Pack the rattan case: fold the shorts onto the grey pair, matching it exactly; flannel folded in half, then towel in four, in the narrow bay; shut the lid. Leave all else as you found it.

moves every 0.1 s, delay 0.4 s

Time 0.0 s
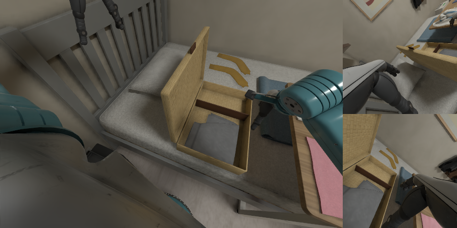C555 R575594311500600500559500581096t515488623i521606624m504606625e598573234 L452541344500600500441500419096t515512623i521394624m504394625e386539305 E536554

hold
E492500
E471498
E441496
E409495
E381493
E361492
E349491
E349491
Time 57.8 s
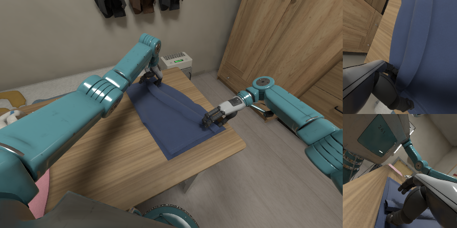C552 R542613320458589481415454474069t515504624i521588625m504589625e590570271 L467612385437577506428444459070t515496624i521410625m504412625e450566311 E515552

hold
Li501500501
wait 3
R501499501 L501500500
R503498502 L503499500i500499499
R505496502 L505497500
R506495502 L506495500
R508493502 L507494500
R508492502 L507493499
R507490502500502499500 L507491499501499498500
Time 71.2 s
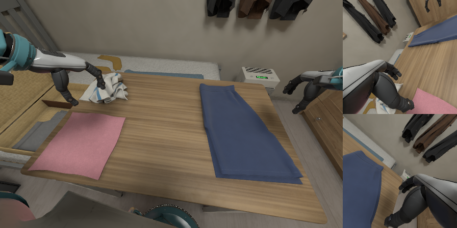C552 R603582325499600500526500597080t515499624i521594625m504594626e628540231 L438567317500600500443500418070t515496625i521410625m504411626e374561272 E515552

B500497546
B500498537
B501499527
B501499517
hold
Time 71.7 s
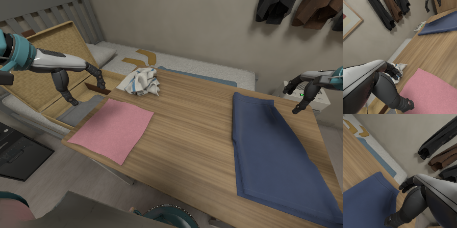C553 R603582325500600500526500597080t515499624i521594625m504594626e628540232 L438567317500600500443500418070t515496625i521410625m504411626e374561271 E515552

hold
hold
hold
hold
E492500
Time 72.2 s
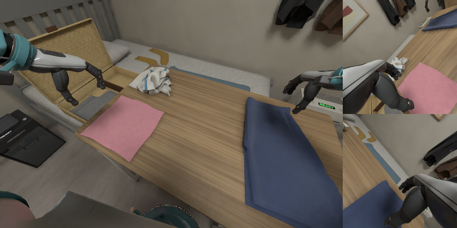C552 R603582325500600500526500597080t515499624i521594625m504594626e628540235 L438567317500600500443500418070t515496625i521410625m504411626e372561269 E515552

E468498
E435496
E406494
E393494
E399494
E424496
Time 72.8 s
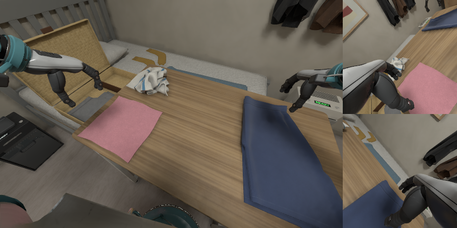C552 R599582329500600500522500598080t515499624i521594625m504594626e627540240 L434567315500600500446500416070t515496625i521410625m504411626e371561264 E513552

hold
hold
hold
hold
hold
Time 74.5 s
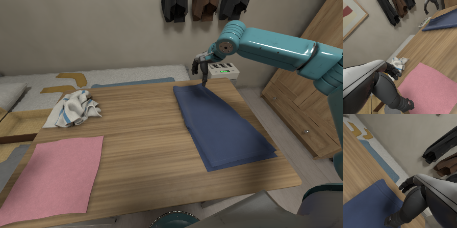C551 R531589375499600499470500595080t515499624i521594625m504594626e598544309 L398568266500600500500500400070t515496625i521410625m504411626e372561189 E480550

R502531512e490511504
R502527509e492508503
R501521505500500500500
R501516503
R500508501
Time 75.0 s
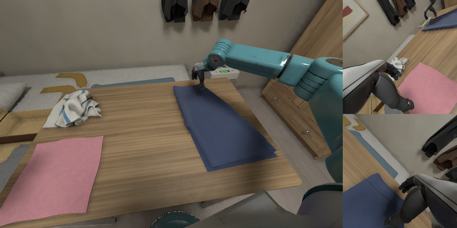C551 R533605386500600500478500597080t515499624i521594625m504594626e592550312 L398568266500600500500500400070t515496625i521410625m504411626e372561189 E480550

hold
hold
hold
R500501500
R500502500
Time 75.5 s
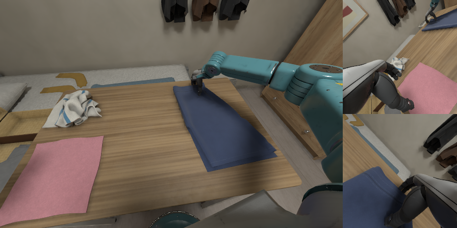C551 R533615389500600500479500598080t515499624i521594625m504594626e589554313 L398568266500600500500500400070t515496625i521410625m504411626e372561189 E480550

R500504500
R500504500
R500505500
R500504500
R500504500
R500504500
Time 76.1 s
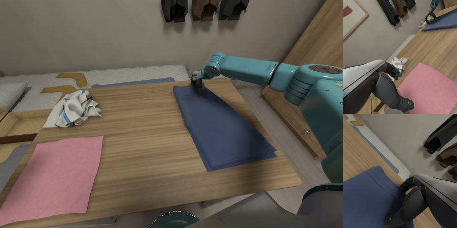C551 R533616389500600500479500598080t515499624i521594625m504594626e589554313 L398568266500600500500500400070t515496625i521410625m504411626e372561189 E480550

R500505500
R500505500
R500506500m500501500
hold
Ri501500500m500502500
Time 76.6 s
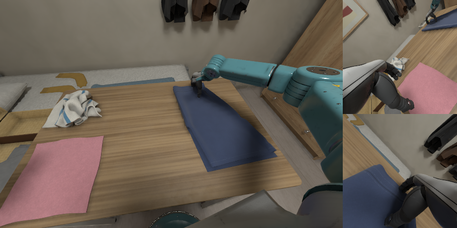C551 R533618389500600500479500598080t515499624i521594625m504594625e588555313 L398568266500600500500500400070t515496625i521410625m504411626e372561189 E480550

hold
hold
Rt501501500
hold
R500505500m500503501
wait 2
Ri500501501
R501505499500500500500t501502501m500503501
hold
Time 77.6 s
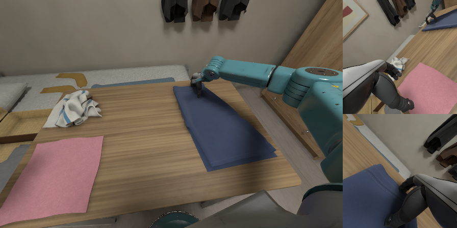C550 R533619389500600501479499598080t515499624i521594625m504594625e588556313 L398568266500600500500500400070t515496625i521410625m504411626e372561189 E480550

R501506499500500500500m500503501
Ri500503499m500501500
R500505500t500508501i500498500m500497500
Rt501517501i500492501m500494500
Rt501523500i500487502m500492500
Rt501520500i500490501
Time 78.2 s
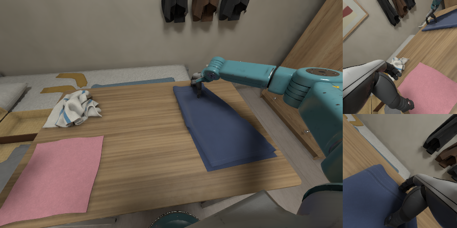C550 R533619389499600503479497598080t515499625i521594626m504595626e589556313 L398568266500600500500500400070t515496625i521410625m504411626e372561189 E480550

Rt501511499i500494500
Rt501504499i500498499m500497500
Rt500501499i500498499m500496500
R501506499t500501499i500498499
Rt500501500m500496500
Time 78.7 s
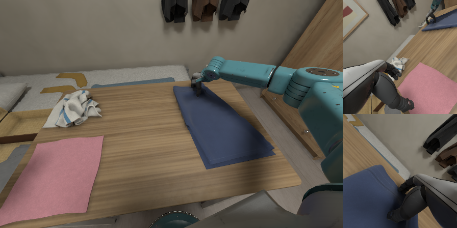C550 R533619389499600502479498598060t515513626i521587627m504588625e589556313 L398568266500600500500500400070t515496625i521410625m504411626e372561189 E480550

Rt500501500m500496500
Rt501507499i500494499m500494499
Rt501520497i500486499m500490499
Rt503534491i500477496m500486497
Rt503536489i500476495m500485497
R501505500t503529489i499479494m500486497
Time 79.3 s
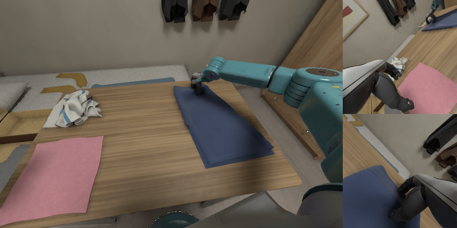C550 R533619389499600503479497598056t515514624i521584626m504584625e589556313 L398568266500600500500500400070t515496625i521410625m504411626e372561189 E480550

Ri499485496m500488499
Rt502516494i499485496m500490499
R501505500t502517493i500484495m500490499
Rt502520491i500483494m500490498
Rt502521491i500482494m500490498
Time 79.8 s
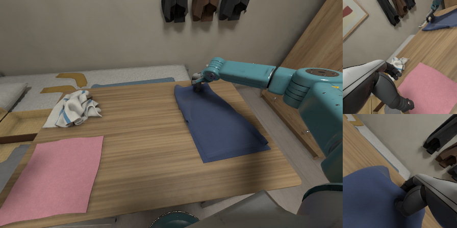C550 R533619389499600502479497598007t517542618i521563622m504566622e589556313 L398568266500600500500500400070t515496625i521410625m504411626e372561189 E480550

Rt502522490i500482493m501490497
Ri500481493m501489497
Rt502523488i499480492m501489496
Rt502524488m500488496
R501503498
R501498497i499480492
R502490495
R502481493t502525487i500479491m501489495
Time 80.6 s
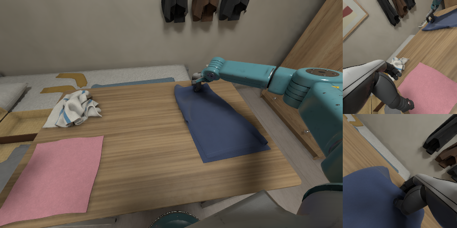C550 R533619389499600503479497598004t518542620i522561624m505561624e589556313 L398568266500600500500500400070t515496625i521410625m504411626e372561189 E480550

R502474490
R503470488m500489495
R503469486m500489496
R503470484
R504472482t503526487i504479492
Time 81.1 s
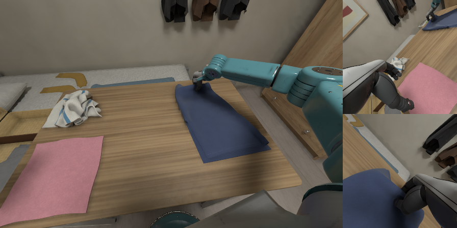C551 R534615387500600502479498598003t517542621i517561624m504559624e591554312 L398568266500600500500500400070t515496625i521410625m504411626e372561189 E480550

R504474480m501489495
R504475478
R505476476t502527486i502478490m501488495e515488490
R505477476i501477490e514488490
R505478475
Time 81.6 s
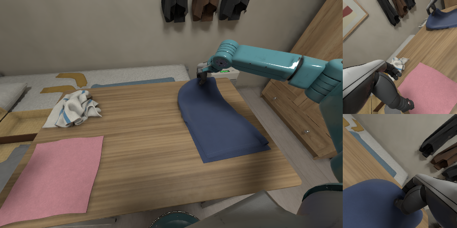C551 R535600379500600502479498598002t517542621i516560624m504558624e598548308 L398568266500600500500500400070t515496625i521410625m504411626e372561189 E480550

R505478475t501529485m500487494
R506478476
R505477475499500500500i493480491m501488494
R505477474t499531484
R505479475498500499500
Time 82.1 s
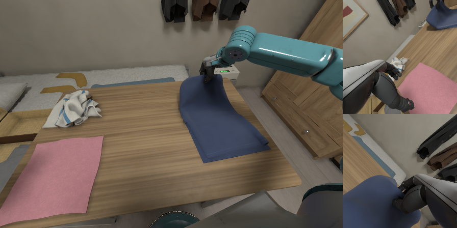C550 R538587367500600502479497598002t521540622i526558624m504557625e606543303 L398568266500600500500500400070t515496625i521410625m504411626e372561189 E480550

R505479476t500533483m500488494
R505479474m500487494
R506480473499500500500
R506482475498500500500
R505484479i491480491
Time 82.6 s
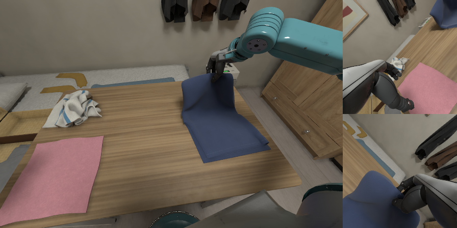C551 R541576354500600501479499598002t520540623i528557625m505557625e612540298 L398568266500600500500500400070t515496625i521410625m504411626e372561189 E480550

R503487484
R502491488
R502495493t501533482i494477489m501488494
hold
hold
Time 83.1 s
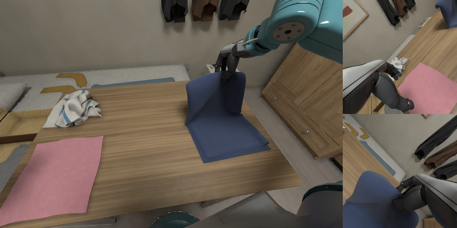C551 R543566341500600500479500598002t520540623i528557625m504556625e616537293 L398568266500600500500500400070t515496625i521410625m504411626e372561189 E480550

Rm502488494
hold
hold
hold
hold
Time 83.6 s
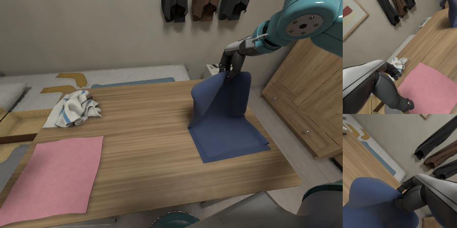C551 R544564337500600499479501598001t518541623i525558625m503555625e616537292 L398568266500600500500500400070t515496625i521410625m504411626e372561189 E480550

hold
hold
hold
hold
hold
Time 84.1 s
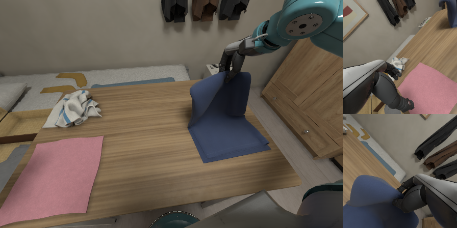C551 R544564337500600499479501598001t519541623i525558625m504555625e616537292 L398568266500600500500500400070t515496625i521410625m504411626e372561189 E480550

hold
hold
hold
hold
hold
hold
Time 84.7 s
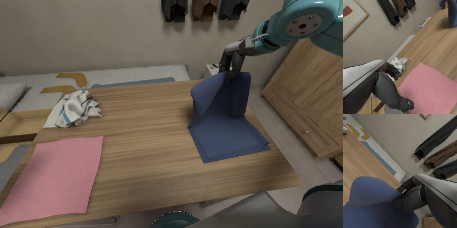C551 R544564337500600499479501598001t519541623i525558625m504555625e616537292 L398568266500600500500500400070t515496625i521410625m504411626e372561189 E480550

R500496500 L500497500
R500491499e499494500 L500491499e500489497
R500485499e498489499 L500485499e501481494
R500479499e498485499 L501480499501500500500e502475493
R500476499e498482499 L501477499e501470492
R500472500e497481500 L500473500e499463492
R500473500e497483500 L500474500e499463493
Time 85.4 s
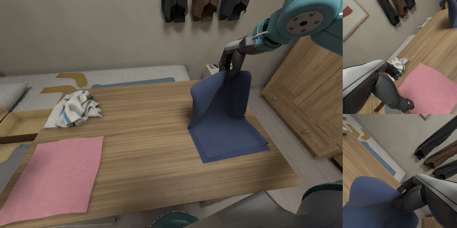C551 R544563338500600499479501598001t519541623i525558625m504555625e616538293 L398567267500600500500500400070t515496625i521410625m504411626e372561189 E480550

R500476500e497484500 L500476500e500468493
R500478500e498483498 L500479500e501470493
R500477500e498481498 L500478500e501469493
R500479499e498482498 L500479500e501469493
R500479500e498482498 L500479500e501469494
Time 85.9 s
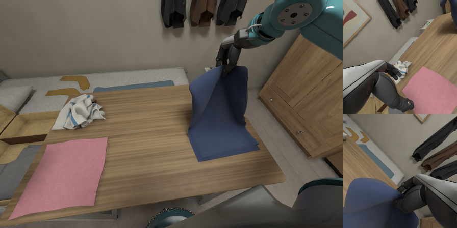C551 R542562343500600499479501598001t519541623i525558625m504555625e613540297 L396565271500600500500500400070t515496625i521410625m504411626e370556191 E480550

R500479500e498482498 L500480500e501470494
R499480500e498483498 L500480500e501473496
R499479500e498482498 L500479500e501476498
R500478500e498482498 L500478501e501479500
R500476500e497481499 L500477501e501481502
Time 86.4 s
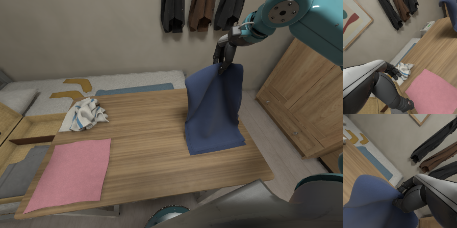C551 R541562347500600499479501598001t519541623i525558625m504555625e610542301 L395566276500600500500500400070t515496625i521410625m504411626e369550191 E480550

R500476500e497481499 L500477500e501482503
R500479500e498482499 L500480500e501484502
R500481500e498485499 L500482500e501486503
R500482501e497486499 L500483500e501487502
R499481501e497485499 L500482500e501485502
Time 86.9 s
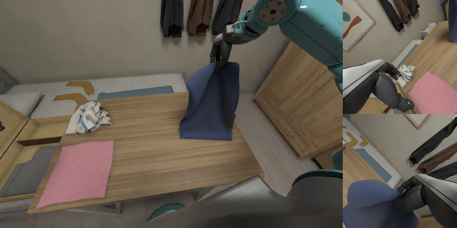C551 R539562351500600499479501598001t519540623i525558625m504555625e607545304 L393566280500600500500500400070t515496625i521410625m504411626e368550195 E480550

R500481500e497485499 L500481500e501484502
R500482500e497486499 L499482501e501483502
R500486500e497488499 L499486501e501483499
R500490500e497492499 L500492500499500500500e501486498
R500496500e497499500 L500497500
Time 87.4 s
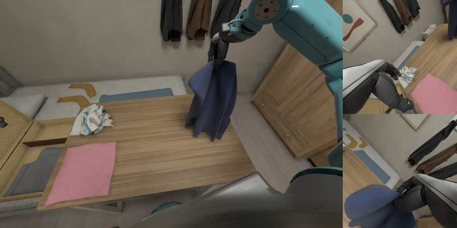C551 R538562354500600499479501598001t519540623i525558625m504555625e605546306 L392566283500600500500500400070t515496625i521410625m504411626e368552198 E480550

hold
hold
hold
hold
hold
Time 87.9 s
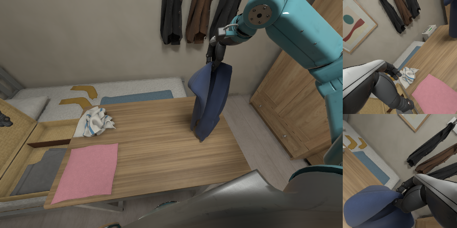C550 R537565356500600499479501598001t519540623i525558625m504555625e603549308 L391569285500600499500499400070t515496625i521410625m504411626e368552200 E480550

hold
hold
hold
hold
hold
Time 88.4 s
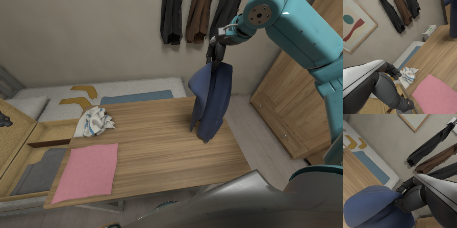C551 R537565356500600499479501598001t519540623i525558625m504555625e603549308 L391569285500600500500500400070t515496625i521410625m504411626e368552200 E480550

hold
hold
hold
hold
hold
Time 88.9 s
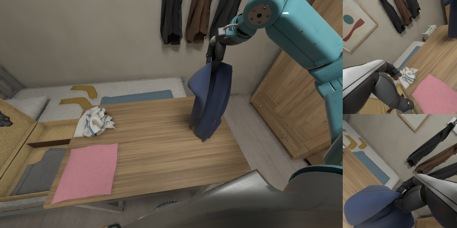C551 R537565356500600499479501598001t519540623i525558625m504555625e603549308 L391569285500600500500500400070t515496625i521410625m504411626e368552200 E480550

hold
hold
hold
hold
hold
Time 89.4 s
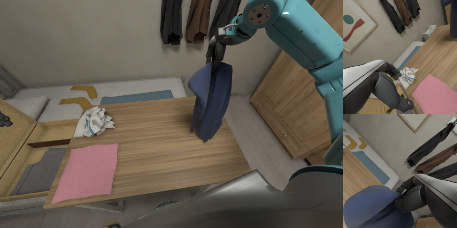C551 R537565356500600499479501598001t519540623i525558625m504555625e603549308 L391569285500600500500500400070t515496625i521410625m504411626e368552200 E480550

hold
hold
hold
hold
hold
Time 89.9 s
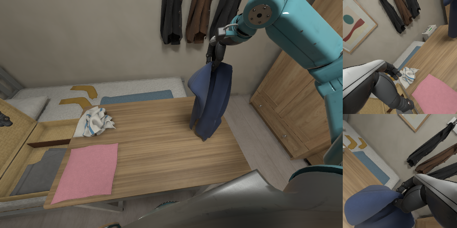C551 R537565356500600499479501598001t519540623i525558625m504555625e603549308 L391569285500600500500500400070t515496625i521410625m504411626e368552200 E480550

hold
hold
hold
hold
hold
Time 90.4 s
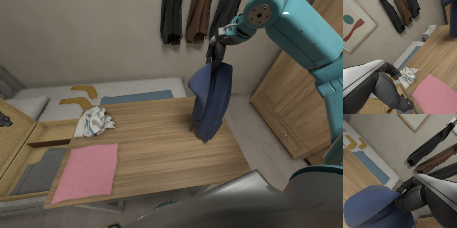C551 R537565356500600499479501598001t519540623i525558625m504555625e603549308 L391569285500600500500500400070t515496625i521410625m504411626e368552200 E480550

hold
hold
hold
hold
hold
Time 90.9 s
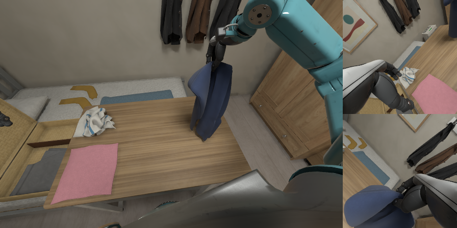C551 R537565356500600499479501598001t519540623i525558625m504555625e603549308 L391569285500600500500500400070t515496625i521410625m504411626e368552200 E480550

hold
hold
hold
hold
hold
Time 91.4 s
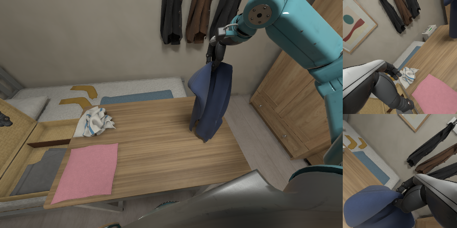C551 R537565356500600499479501598001t519540623i525558625m504555625e603549308 L391569285500600500500500400070t515496625i521410625m504411626e368552200 E480550

hold
hold
hold
hold
hold
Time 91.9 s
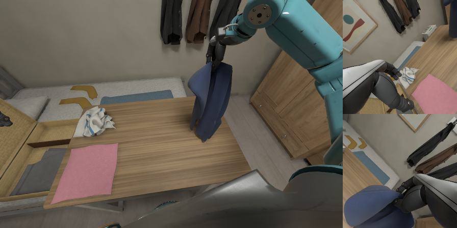C551 R537565356500600499479501598001t519540623i525558625m504555625e603549308 L391569285500600500500500400070t515496625i521410625m504411626e368552200 E480550

hold
hold
hold
hold
hold
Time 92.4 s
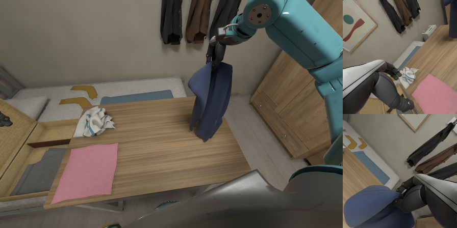C551 R537565356500600499479501598001t519540623i525558625m504555625e603549308 L391569285500600500500500400070t515496625i521410625m504411626e368552200 E480550

hold
hold
hold
hold
hold
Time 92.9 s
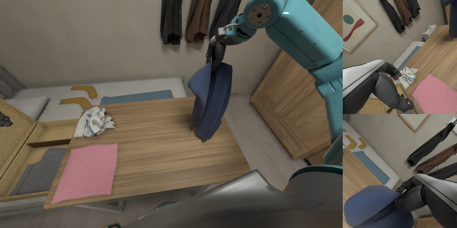C551 R537565356500600499479501598001t519540623i525558625m504555625e603549308 L391569285500600500500500400070t515496625i521410625m504411626e368552200 E480550

hold
R498497499 L502498502501501499500
R497495499499500501500 L505496505502501498500
R495493498499500502500 L508493510503501497500
R493491497500500503500 L511492513504502496500
R491489497500500503500 L513490515505503495500
